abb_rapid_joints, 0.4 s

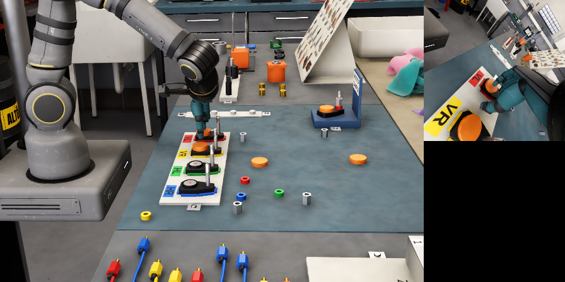R joints -16 7 -24 122 45 66 -122, 371 70 38, 0 2 -100, 0 100 2, 29, tips 13 11 104, 13 69 105, 5 37 62. Torso joints 470. Base. Camera 504 -1091 469, -9 93 -37, 100 8 -4
MoveAbsJ [-15.8,6.7,-23.8,121.9,45.3,66.5,-122.3], vmax, fine, tool0;
g_MoveTo 28.9;
Set_thumb [12.9,11.2,104.4];
Set_index [12.6,68.7,104.8];
Set_middle [5.0,36.8,61.9];
Set_torso [470.2];
Set_base [0.0,0.0,0.0];

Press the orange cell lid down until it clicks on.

MoveAbsJ [-15.6,4.7,-24.2,113.6,42.5,68.6,-108.5], vmax, fine, tool0;
g_MoveTo 27.5;
Set_thumb [13.1,11.6,104.5];
Set_index [12.7,66.3,105.1];
Set_middle [4.8,36.9,61.8];
Set_base [0.0,0.1,0.0];
